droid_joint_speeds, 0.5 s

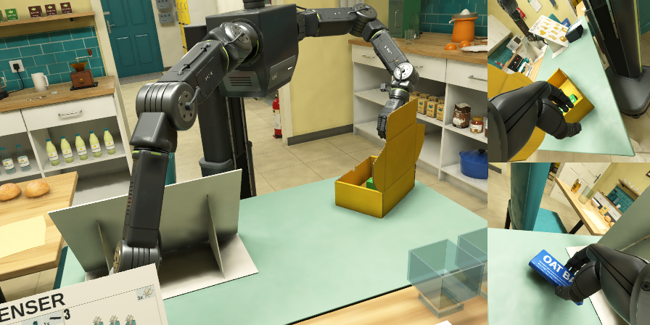R joints 38 82 -127 50 -51 53 -37, 16 -703 47, -3 -6 -100, -99 15 2, 31, tips 14 17 105, 17 60 106, 3 59 105, -11 59 102, -23 55 92. L joints 90 60 -125 103 -54 47 87, 386 228 147, 0 2 -100, 33 94 2, 28, tips 13 -19 104, 17 -59 105, 4 -60 105, -10 -60 102, -23 -62 91. Torso joints 803. Base. Camera 606 -1107 636, -47 79 -39, 88 46 -11

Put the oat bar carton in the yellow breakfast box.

[0.39, 0.37, 0.55, 0.58, -0.45, 0.73, 0.92, 0.81, 0.000, 0.000, 0.000, 0.000, 0.000, 0.000, 0.000, 0.000, 0.000, 0.000, 0.000, 0.000, 0.000, 0.000, 0.000, 0.00, -0.01, 0.00, -0.01, 0.00, 0.00, 0.00, 0.65, 0.000, 0.000, 0.000, 0.000, 0.000, 0.000, 0.000, 0.000, 0.000, 0.000, 0.000, 0.000, 0.000, 0.000, 0.000, 0.000, 0.000, 0.000, 0.000]
